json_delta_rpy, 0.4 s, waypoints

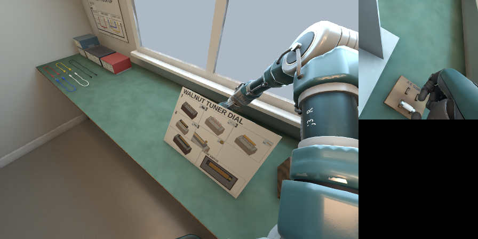R 580 -373 860, -19 -7 -98, 91 36 -20, 10, tips 17 29 107, 18 64 108, 6 43 74, -10 40 66, -21 39 59. Base. Camera 131 -25 1433, 66 -17 -73, -26 -97 0

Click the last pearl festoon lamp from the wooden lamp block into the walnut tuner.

{"arm": {"position": {"x": 0.7, "y": -0.2, "z": -44.9}, "rotation": {"roll": -0.4, "pitch": 0.2, "yaw": 0.0}, "thumb": {"thumb_x": 0.0, "thumb_y": 0.1, "thumb_z": -0.1}, "index": {"index_x": -0.2, "index_y": -0.3, "index_z": -0.1}, "middle": {"middle_x": 0.1, "middle_y": 0.3, "middle_z": -0.4}, "ring": {"ring_x": 0.0, "ring_y": 0.0, "ring_z": -0.4}, "little": {"little_x": 0.2, "little_y": 0.0, "little_z": 0.1}}}
